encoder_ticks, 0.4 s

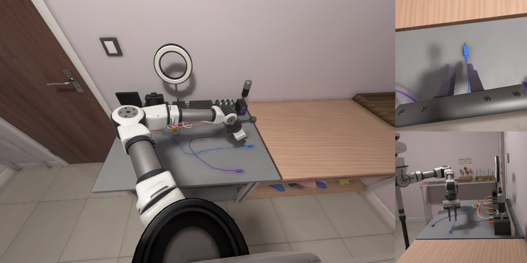R joints -34 95 101 114 88 46 4, 669 -287 865, 7 -52 -85, -99 -13 0, 26. Torso joints 622. Base. Camera 249 -8 1412, 67 -6 -74, -9 -100 0
1664,3132,3194,3348,3046,2574,2090,26,622,0,0,2048

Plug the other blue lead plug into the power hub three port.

1720,3111,3203,3317,3043,2575,2126,26,622,0,0,2048
